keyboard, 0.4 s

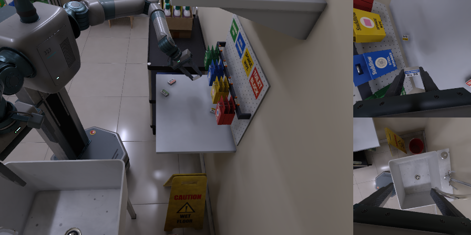R -349 568 287, 0 100 0, -29 0 -96, 128. L 170 839 991, 70 71 -8, -70 70 13, 49. Base. Camera 974, 5 78 62, 100 -7 0

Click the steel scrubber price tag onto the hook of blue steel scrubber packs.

L> d5 r18 s7 k23 q22 l5 x10
